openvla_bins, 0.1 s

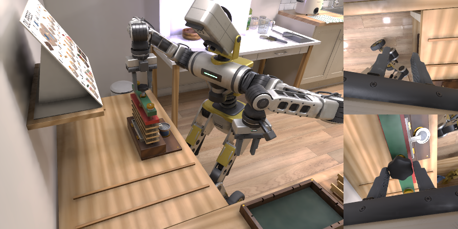R -116 -114 984, -1 84 54, 93 -19 31, 46. L 248 123 835, -2 83 56, -100 3 -8, 41. Base. Camera 1539, 2 -83 -56

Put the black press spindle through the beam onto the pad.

129 128 129 129 159 148 93 128 128 128 128 128 128 94 128 128 128
